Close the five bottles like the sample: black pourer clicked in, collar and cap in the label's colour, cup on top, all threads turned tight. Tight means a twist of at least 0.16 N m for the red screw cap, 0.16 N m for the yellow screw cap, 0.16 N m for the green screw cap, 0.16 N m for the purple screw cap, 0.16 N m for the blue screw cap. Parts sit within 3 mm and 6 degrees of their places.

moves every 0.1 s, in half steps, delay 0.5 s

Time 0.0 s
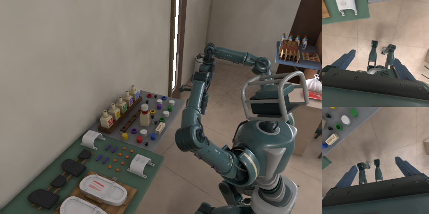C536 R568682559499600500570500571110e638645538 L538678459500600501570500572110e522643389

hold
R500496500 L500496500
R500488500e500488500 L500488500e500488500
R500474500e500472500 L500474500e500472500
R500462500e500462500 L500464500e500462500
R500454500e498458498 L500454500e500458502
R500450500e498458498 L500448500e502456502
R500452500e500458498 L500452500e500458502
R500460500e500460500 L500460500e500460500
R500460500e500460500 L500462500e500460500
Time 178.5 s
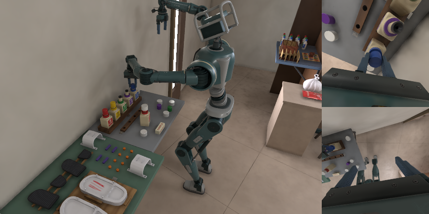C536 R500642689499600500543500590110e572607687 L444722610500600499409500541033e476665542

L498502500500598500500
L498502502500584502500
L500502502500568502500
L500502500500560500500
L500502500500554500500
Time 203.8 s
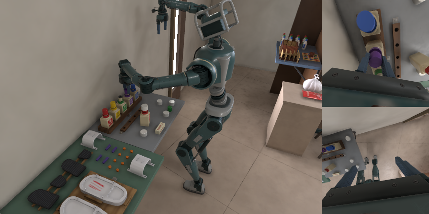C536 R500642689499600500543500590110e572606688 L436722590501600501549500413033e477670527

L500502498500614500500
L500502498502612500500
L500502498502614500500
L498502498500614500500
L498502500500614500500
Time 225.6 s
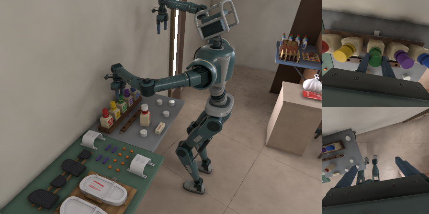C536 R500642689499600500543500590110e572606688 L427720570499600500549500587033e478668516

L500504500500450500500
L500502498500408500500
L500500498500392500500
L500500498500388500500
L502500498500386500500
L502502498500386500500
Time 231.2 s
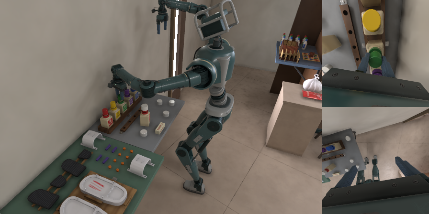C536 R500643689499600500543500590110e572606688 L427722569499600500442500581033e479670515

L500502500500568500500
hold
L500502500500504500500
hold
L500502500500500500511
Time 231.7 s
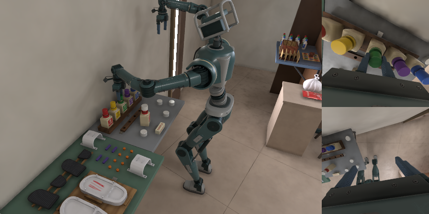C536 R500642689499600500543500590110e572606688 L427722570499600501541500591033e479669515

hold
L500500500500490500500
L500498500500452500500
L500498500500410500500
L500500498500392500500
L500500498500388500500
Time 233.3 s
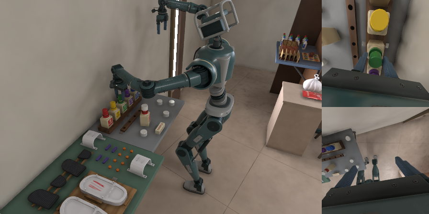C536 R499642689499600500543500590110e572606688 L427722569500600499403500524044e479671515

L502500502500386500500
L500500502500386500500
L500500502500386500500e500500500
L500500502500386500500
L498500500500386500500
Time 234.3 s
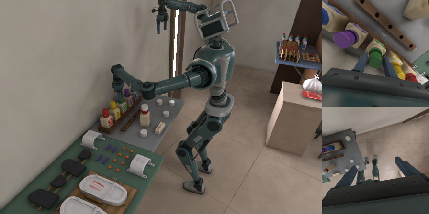C536 R499642689499600500543500590110e572606688 L427722570500600501532500405044e479674516

L498500500502386500500
L498500500502394500460
L500500500500434498460
L500502500500476498461
L500502500500496500500
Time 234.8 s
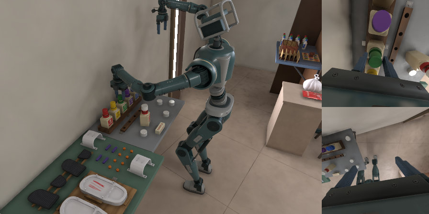C536 R499642689499600500543500590110e572606688 L427722570500600501596501472044e480676516

L500502500500508500500
L500502500500548500500
L500502500500590500500
L502502500500610500500
L502502500498612500500
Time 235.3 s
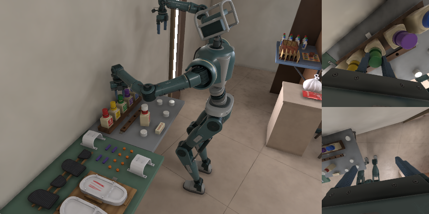C536 R500642689499600500543500590110e572606688 L427722570499600501594500534033e480677517

L502502500498614500500
L502502498500614500500
L502502498500614500500
L502502498500614502500
L500502498500616502500
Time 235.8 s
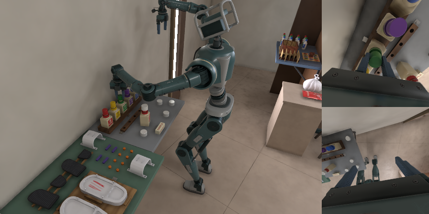C536 R500643689499600500543500590110e572606688 L427722570500600501595500467033e480675516

L500502498498614500500
L500502498500612500500
L500502498500614502500
L500502498500614502500
L498502498500614500500
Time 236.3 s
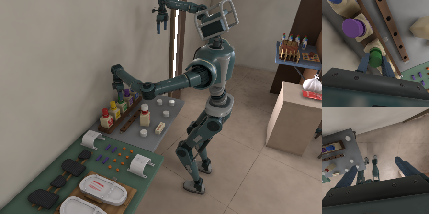C536 R500643689499600500543500590110e572606688 L428722570501600501516501401033e479673516

L498502498500616500500
L498502498500614500500
L498502498500614500500
L498502498500612500500
L498502498502614500500
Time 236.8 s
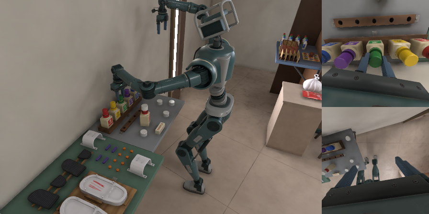C536 R500642689499600500543500590110e572606688 L427722569500600499421500439033e479672516

L498502500500616500500
L500502500500614500500
L500502500500614500500
L500502500500612500500
L500502500500612500500
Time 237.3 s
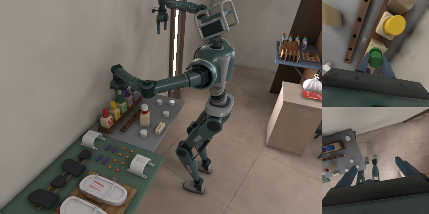C536 R500643689499600500543500590110e572606688 L427722569500600499408500540033e479670515

L500502502500614500500
L500502502500606500500
L500502500500568500500
hold
L500502500500504500500
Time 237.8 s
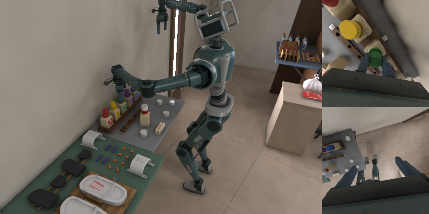C536 R500643689499600500543500590110e572606688 L427722570499600500491500600033e479669515

hold
L500502500500500500511
hold
L500502500500492498500
L500500500500454500500
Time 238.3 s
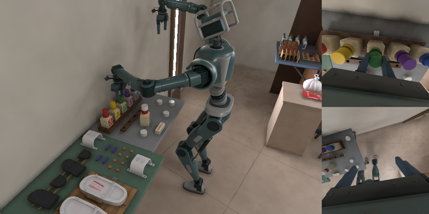C536 R500642689499600500543500590110e572606688 L427722570498600501551500586033e479669515

L500498500500414500500
L500498498500398500500
L500500498500394500500
L500500500500394500500
L500500500500394500500
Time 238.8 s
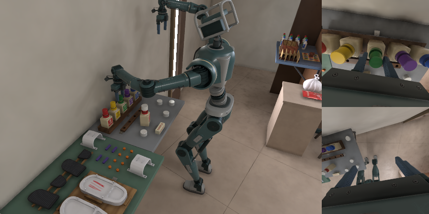C536 R499643689499600500543500590110e572606688 L427723570499600500529500596044e479669515

L502500498500394500500
L502500498500392500500
L502500500500392500500
L500500500500394500500
L500500500500394500500
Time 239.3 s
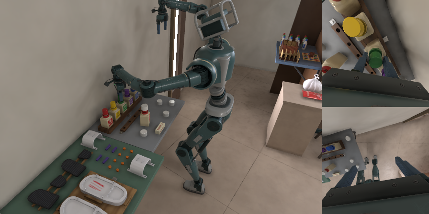C536 R499642689499600500543500590110e572606688 L427722569499600499444500583044e479670515

L502500500500392500500
L502500500500394500500
L502500500500400500460
L500502500500438500460
L500500502500478500462
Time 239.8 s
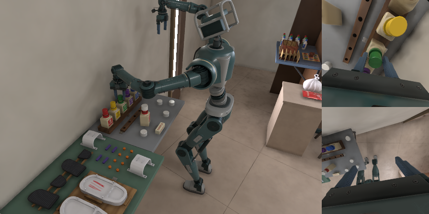C536 R499642689499600500543500590110e572606688 L427722569500600499400500496044e479672516

hold
L498500500500508500500
L498500500500544500500
L498500500500584502500
L500500500502600500500
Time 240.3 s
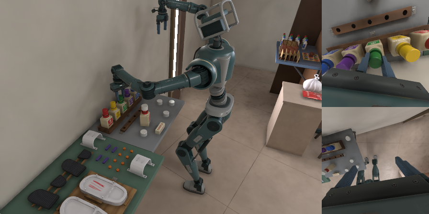C536 R500642689499600500543500590110e572606688 L427723569501600499425500434033e479673516

L500500500502602500500
L500500500500604500500
L500500502500606500500
L500500502500606500500
L500502502500604498500
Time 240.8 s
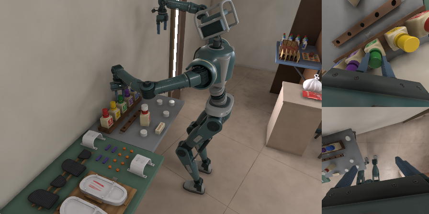C536 R499643689499600500543500590110e572606688 L427723569500600499401500489033e479672516

L500502502500602498500
L500502502500602498500
L502502502500586498500
L502500502500566500500
L502500502500558500500
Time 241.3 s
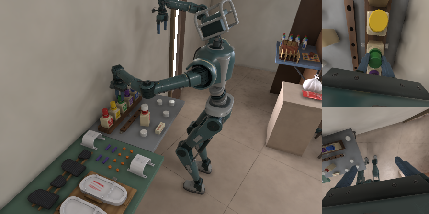C536 R499642689499600500543500590110e572606688 L426723569498600499428499570033e479671515

L502502502500556498500
L502500500500536498500
hold
hold
L502500500500506500512
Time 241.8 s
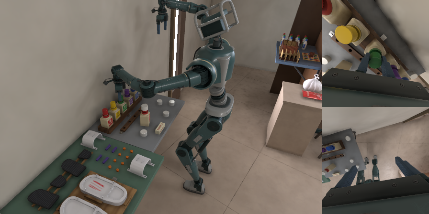C536 R499643689499600500543500590110e572606688 L426723570498600500499500600033e479670515

hold
hold
hold
L500498500
L500488500
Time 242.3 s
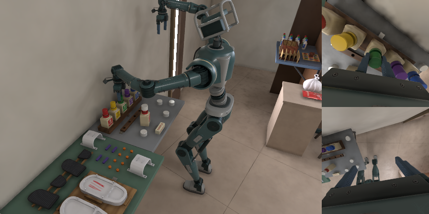C536 R499643689499600500543500590110e572606688 L426723570499600500508500600038e479670515

L502474500
L510462500
L525462502500502500513
L548482507
L571510516
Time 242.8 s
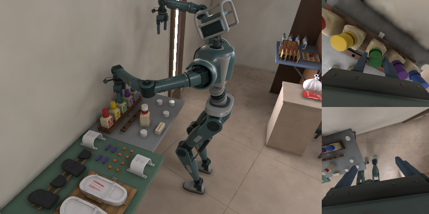C536 R499643689499600500543500590110e572606688 L427722570499600500510500600045e479669515

L591534529500502500500
L603548541500504498500
L607552551500504498500e502520502
L606554559
L604556561500502500500
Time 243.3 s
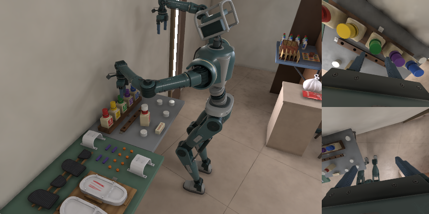C536 R500642689499600500543500590110e572606688 L437716571498600500511500599058e480668510

L603554563500502498500
L601552566500502498500
L597548564
L588542560
L572534550
